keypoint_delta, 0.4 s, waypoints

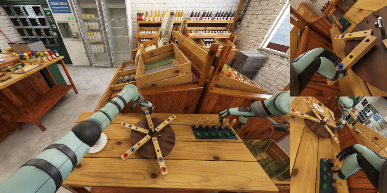R 381 399 310, 0 100 0, -76 0 65, 42, tips 13 12 105, 17 67 106, 4 67 105. L 13 509 480, -1 100 -1, -98 -1 -21, 18, tips 14 -23 104, 19 -54 105, 4 -54 105. Base. Head 1 32. Camera 1412, 0 61 79, 100 0 0

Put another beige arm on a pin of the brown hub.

R500500500504500497497500503t500500500i500500500m500499500 L501510500515501503486501497t502477492i499515495m500509497 B500500500
